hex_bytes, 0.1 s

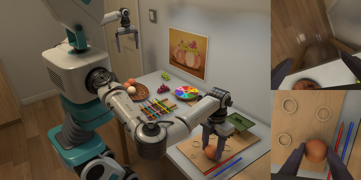R 247 663 601, 0 100 0, 54 0 -84, 54. L -99 507 1489, 0 100 0, 95 0 32, 128. Base. Camera 702, -5 50 86, 100 9 0

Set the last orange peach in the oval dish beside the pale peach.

8017E974D7FE7FD7E5A97800800800800800800000800800800
